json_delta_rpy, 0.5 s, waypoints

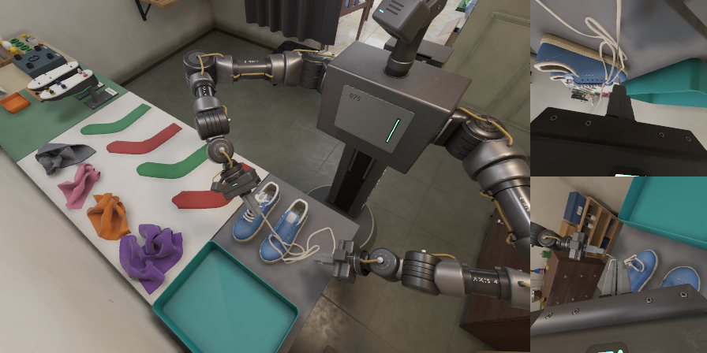R 551 -107 252, 15 74 -65, 64 -57 -51, 1. L 508 103 121, 27 -73 -63, 93 36 -1, 0. Base. Camera 767 147 920, -41 -39 -83, -65 76 -4

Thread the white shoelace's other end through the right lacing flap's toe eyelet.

{"right": {"position": {"x": -0.1, "y": -0.4, "z": 0.1}}, "left": {"position": {"x": 67.1, "y": -39.9, "z": -72.4}, "rotation": {"roll": 18.3, "pitch": 7.3, "yaw": 25.1}}}
